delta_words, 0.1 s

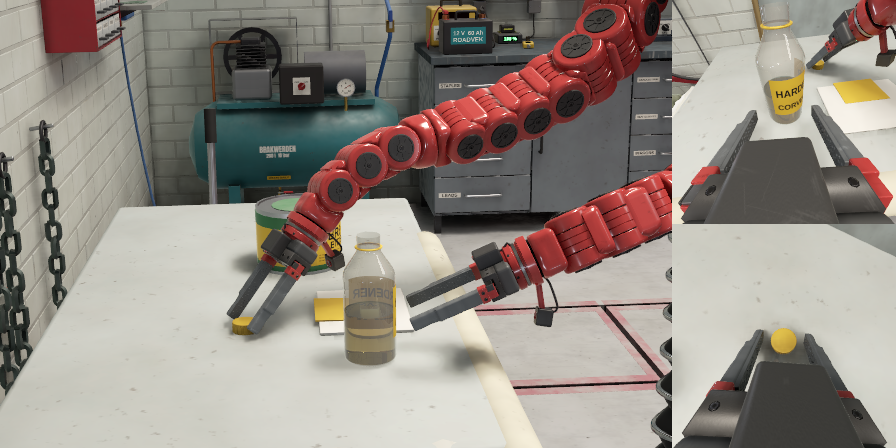R -148 555 1507, -58 74 -34, -51 0 86, 60. L 100 506 1388, -91 41 1, 1 -1 100, 80. Camera 1501, -1 26 96, 100 2 0

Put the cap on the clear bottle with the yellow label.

R down 2 L right 0
